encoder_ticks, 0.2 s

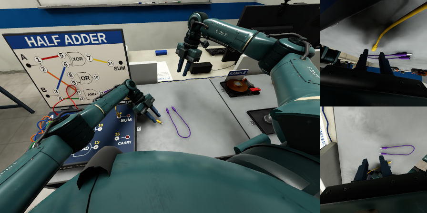R joints 86 52 -81 75 -83 93 -81, 533 -327 200, -3 19 -98, -97 -25 -2, 31. L joints 64 -15 -77 26 106 -87 72, 427 -142 33, -56 -45 -70, 61 -79 1, 30. Torso joints 412. Base. Head -22 50. Camera 101 -29 535, 60 -24 -77, -38 -93 0
3029,2641,1130,2899,1103,3106,1121,31,2774,1880,1176,2349,3251,1060,2871,30,412,0,0,2048,1794,2616

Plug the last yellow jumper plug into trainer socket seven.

3029,2641,1130,2899,1103,3106,1122,31,2761,1851,1174,2297,3243,1067,2839,30,412,0,0,2048,1795,2616
